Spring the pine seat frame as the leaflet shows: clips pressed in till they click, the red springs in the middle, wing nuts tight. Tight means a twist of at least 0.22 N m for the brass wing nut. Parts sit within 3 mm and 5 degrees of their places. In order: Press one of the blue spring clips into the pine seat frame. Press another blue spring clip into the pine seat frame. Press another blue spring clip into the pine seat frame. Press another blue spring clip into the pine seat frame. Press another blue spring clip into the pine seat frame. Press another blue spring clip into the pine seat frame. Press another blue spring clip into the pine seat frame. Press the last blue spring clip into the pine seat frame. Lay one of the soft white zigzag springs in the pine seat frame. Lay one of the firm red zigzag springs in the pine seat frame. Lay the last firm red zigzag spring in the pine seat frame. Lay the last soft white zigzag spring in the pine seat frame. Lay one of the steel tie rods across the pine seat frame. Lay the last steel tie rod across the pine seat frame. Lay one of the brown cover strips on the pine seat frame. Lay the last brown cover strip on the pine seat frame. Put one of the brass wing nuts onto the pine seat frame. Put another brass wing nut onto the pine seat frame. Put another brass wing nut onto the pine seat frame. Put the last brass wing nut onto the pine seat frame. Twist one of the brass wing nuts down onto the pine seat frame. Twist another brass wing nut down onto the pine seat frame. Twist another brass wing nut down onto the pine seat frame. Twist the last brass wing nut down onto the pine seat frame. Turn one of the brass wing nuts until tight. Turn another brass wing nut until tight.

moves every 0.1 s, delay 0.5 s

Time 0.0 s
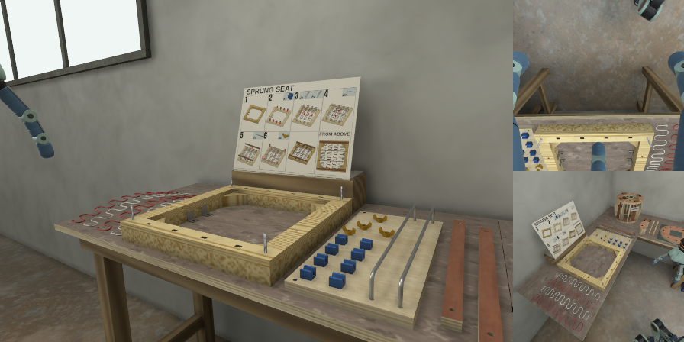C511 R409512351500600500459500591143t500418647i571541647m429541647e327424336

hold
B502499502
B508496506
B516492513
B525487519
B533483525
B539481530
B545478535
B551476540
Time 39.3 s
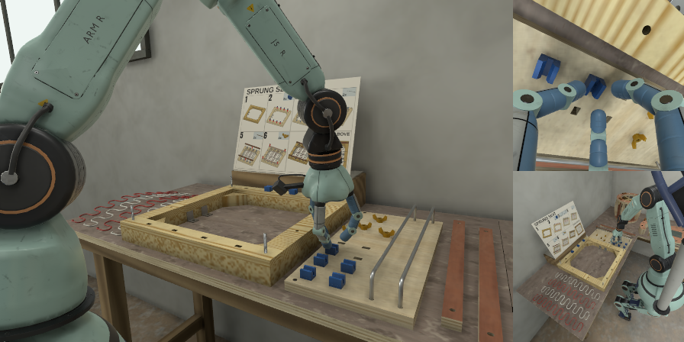C511 R534565401511598515556481581032t500477647i520512647m480512647e471439377

Rt500505500i495497500m505497500
hold
Rt500505500
Rt500503499i495497498m506497498
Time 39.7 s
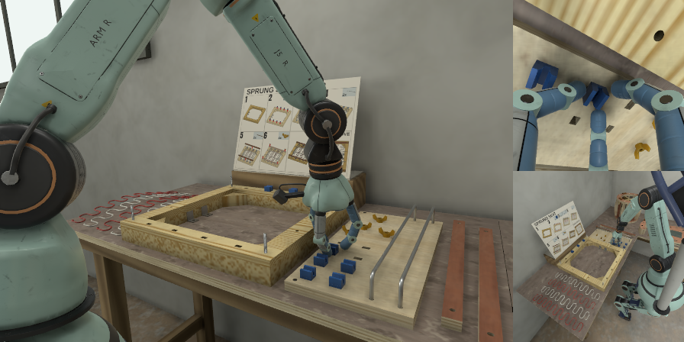C511 R534568401511598515555481581031t500477646i520512647m480512647e472440377

Rt500509496i488493493m512493493
Rt500512494i483490490m517490490
Rt500511495i486492492m514492492
Rt500512494i484492491m516492491
Rt500513493i482492490m518492490
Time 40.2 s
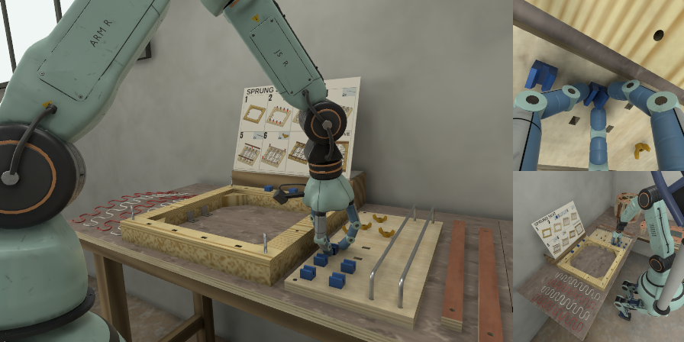C511 R534568401511598515555481581024t500481647i517510647m483510647e472440377

Ri482491490
hold
R500498500t500512494
R500489500
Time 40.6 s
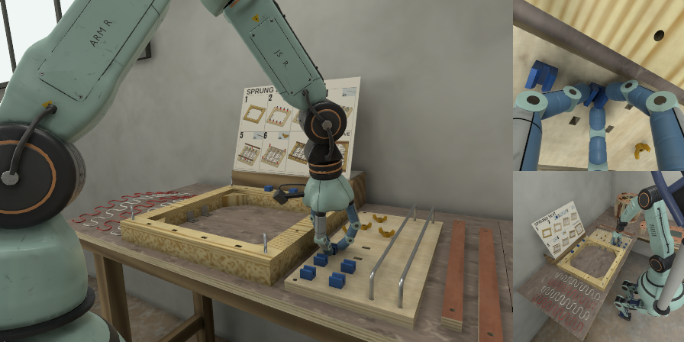C511 R534568401511598515555481581020t500482646i516508646m484508646e472440377

R500477501
R498466506
R494461514
R488471529
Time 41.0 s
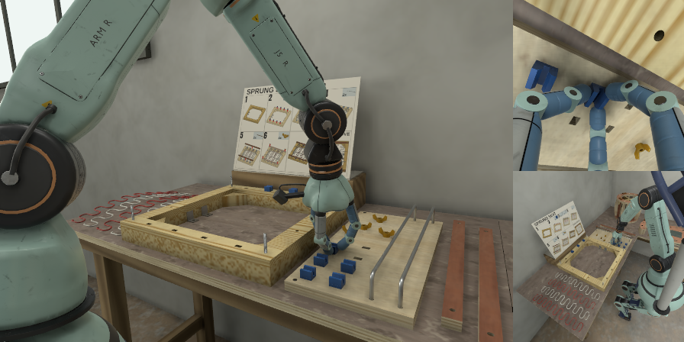C511 R534568401511598515555481581019t500483645i516508646m484508646e472440377

R483484544
R480495550
R479498551
R479500550i481492490m519491490
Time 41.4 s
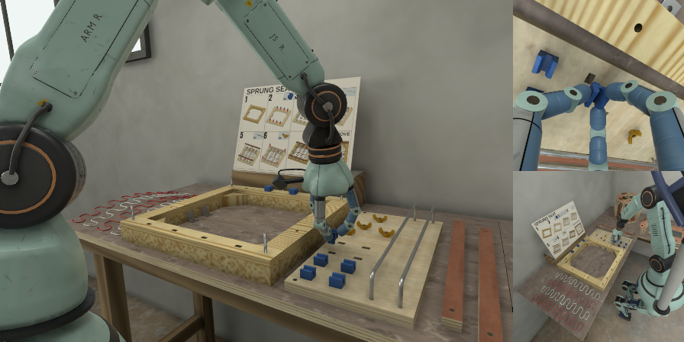C511 R533556403511598515555481581019t500483645i516508646m484508646e464435375

R480500552
R480500552
R479500551
R479500550
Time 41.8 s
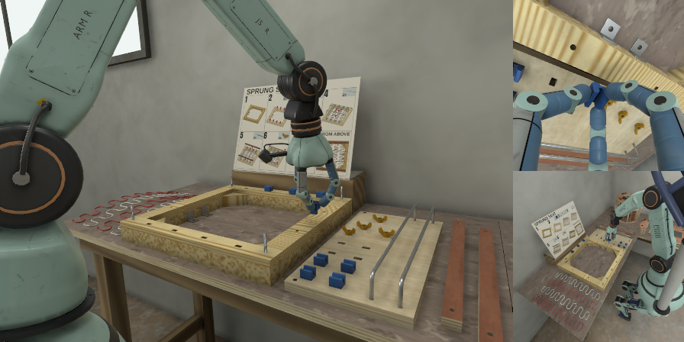C511 R526550422511598515555481581019t500483645i516508646m484508646e459434379

R480500551
R480500551
R479500552
R479500551
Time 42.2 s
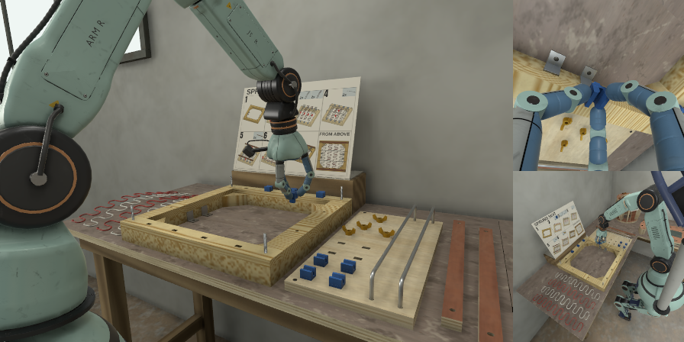C511 R517550445511598515555482581019t500483645i516508646m484508646e459438388

R479500551501500500500
R480500551
R480500551
R479501551i481492490m520492489
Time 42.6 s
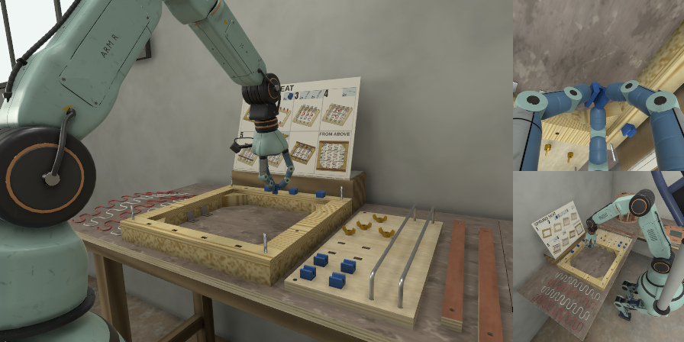C511 R508550467511598515555482581019t500483645i516508646m484508646e459444398

R479501550
R482504545
R485507538
R491512523
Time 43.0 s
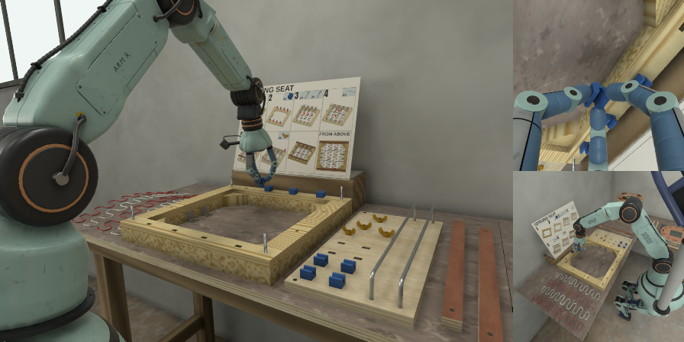C511 R499550490511598515556482581019t500483645i516509646m484508646e458454411

R496515509
R499510502
R500504500501500500500
hold
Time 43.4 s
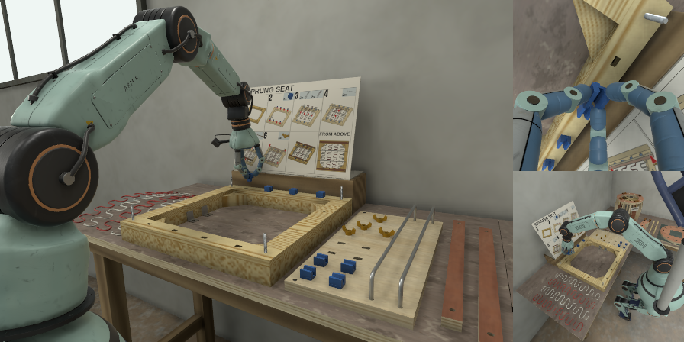C511 R490551511511598515555482581019t500483645i516509646m484509646e455468424

hold
R500502500500502499500
R499504500
R499504500499502499500
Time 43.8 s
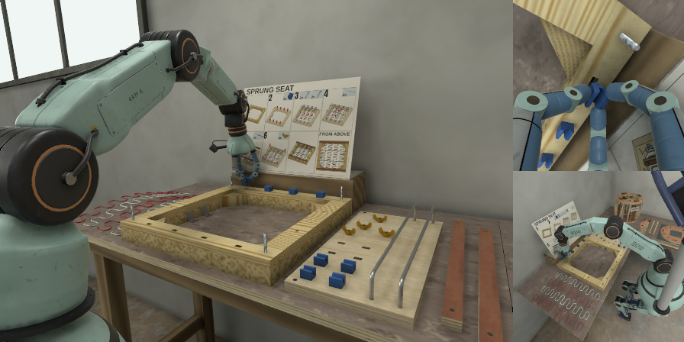C511 R489556515511598515555481581019t500483645i516509646m484509646e455471426

R500503500
R500504500500500500500
R500504500t500511495i480493490
hold
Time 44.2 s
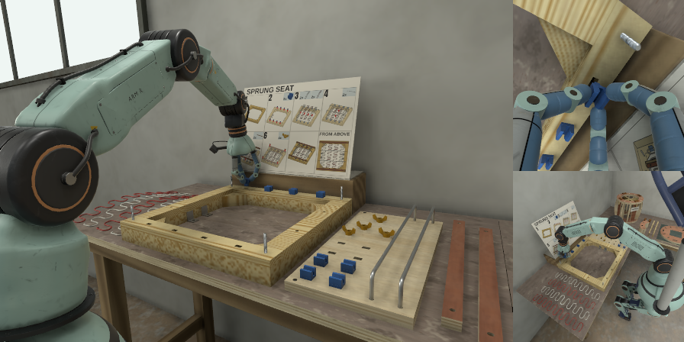C511 R489556515512598515557481580019t500483645i516509646m484509646e455471426

hold
hold
R500503500t500518491i472487482m528487481
R500506500t500523487i467484475m534484474
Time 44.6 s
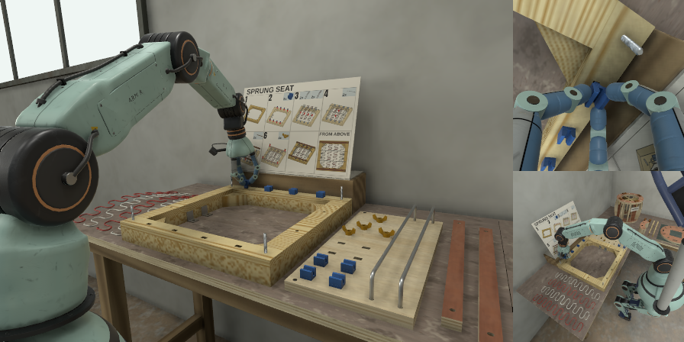C511 R488558515513598515557481580019t500483645i516509646m484509646e455472427

R500507500
R500506500i467484475m534484474
R500507500
R500511500t500520488i466486475
